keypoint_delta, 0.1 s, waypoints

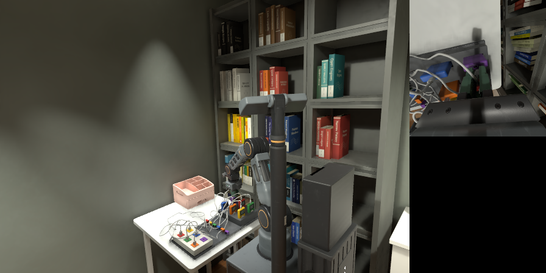R 151 635 1382, 6 98 19, 74 -18 65, 10. Base. Camera 762, -1 18 98, 100 6 0

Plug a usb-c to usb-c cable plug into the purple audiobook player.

R499502502505498505492502493 B500500500
